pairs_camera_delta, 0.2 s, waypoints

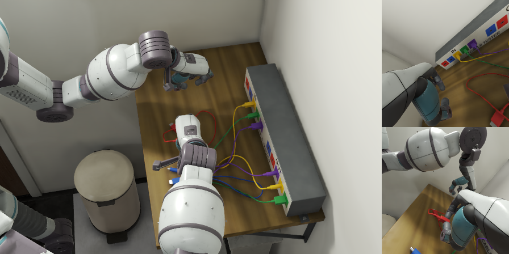R -17 40 1378, -3 29 96, -3 -96 29, 0, tips 24 44 132, 27 70 135, 9 55 79. L -2 -131 1459, -10 41 91, -92 31 -25, 11, tips 24 -36 134, 26 -81 135, 9 -54 93. Base. Camera 1205, -1 -59 -81

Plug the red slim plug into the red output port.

R: position x=+11 y=-4 z=-12 rotation rx=+10.3 ry=-1.1 rz=-0.7 grip=+1 thumb thumb_x=+2 thumb_y=+9 thumb_z=-4 index index_x=+1 index_y=-9 index_z=-5 middle middle_x=+0 middle_y=-1 middle_z=+1 | L: position x=+0 y=+0 z=+0 grip=+1 thumb thumb_x=+0 thumb_y=+0 thumb_z=+0 middle middle_x=+0 middle_y=+0 middle_z=+0 | base forward=+0 left=+0 turn_left=+0.0
